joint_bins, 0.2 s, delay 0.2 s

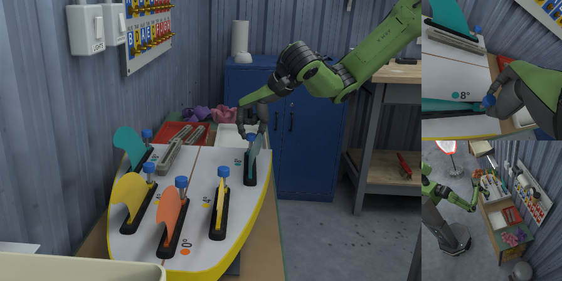R joints 9 36 109 -110 76, 443 -432 157, 0 0 -100, 20 -98 0, 9, tips 9 30 124, 20 63 126, 7 44 70, -10 42 62. Torso joints 778. Base. Camera 1127 137 485, -64 -67 -36, -73 69 1

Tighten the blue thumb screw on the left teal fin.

128 128 128 128 128 28 127 117 130 127 139 130 128 128 128 128 128 128 128 128 128 128
